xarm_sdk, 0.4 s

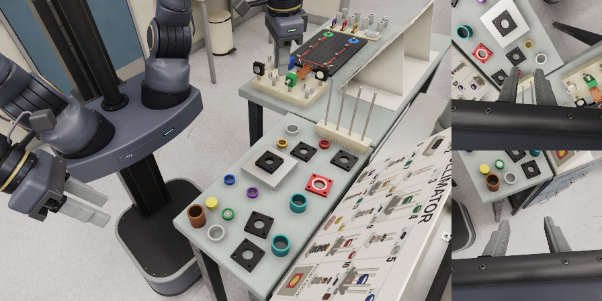R 468 -221 231, 38 44 -81, 92 -26 29, 48. L 449 247 268, -1 0 -100, -84 54 1, 22. Base. Camera 834 -220 630, -56 41 -72, 67 74 -9
right.set_servo_cartesian([468.1, -220.7, 231.2, 160.3, -30.6, 84.5])
right.set_gripper_position(368)
left.set_servo_cartesian([449.1, 246.8, 268.2, 179.6, -0.4, -122.9])
left.set_gripper_position(168)
base.move(0.0, 0.0, 0.0)

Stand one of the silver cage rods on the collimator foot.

right.set_servo_cartesian([499.5, -216.2, 191.1, 173.9, -39.0, 38.4])
left.set_servo_cartesian([479.0, 331.1, 240.9, 179.7, -0.1, -99.1])
base.move(-0.1, 0.1, 0.0)
